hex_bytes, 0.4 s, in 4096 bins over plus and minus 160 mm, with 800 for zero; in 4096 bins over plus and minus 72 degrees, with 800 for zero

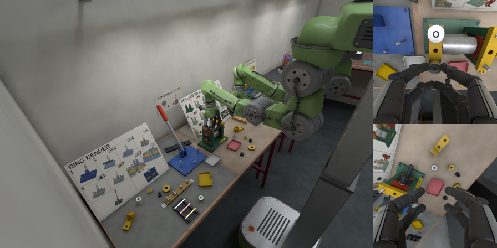R 268 640 983, -4 99 -15, 97 0 -26, 36, tips 18 -26 146, 18 26 147, -18 26 147, -18 -26 146. L 116 676 890, 12 99 -11, 70 0 71, 17, tips 18 16 146, 18 -17 146, -18 -6 142, -18 4 142. Base. Camera 841, -4 58 82, 100 7 0

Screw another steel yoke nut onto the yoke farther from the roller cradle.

804801800800800800B618008008008008008008008008008008008008217857FD89F805BDAFC28008008008007E68128007F280F80080C80F800800800
